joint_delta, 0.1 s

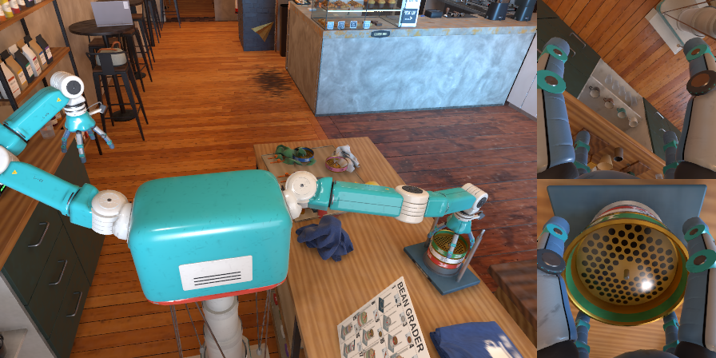R joints 126 137 -147 43 -77 77 -34, 1 -846 139, 1 0 -100, -79 61 0, 126, tips 0 -73 123, 72 0 124, 0 72 123, -72 0 123. L joints 103 92 -61 108 -57 115 -42, 333 374 462, 0 0 -100, 0 -100 0, 126, tips 0 73 123, 73 0 123, 0 -73 123, -73 0 123. Torso joints 538. Base. Camera -760 -1 1073, 79 -17 -59, -19 -98 2

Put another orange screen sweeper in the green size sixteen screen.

R470496527513506508505500i500500500m500501500r500500500 L500501500500500500499500 B500500500
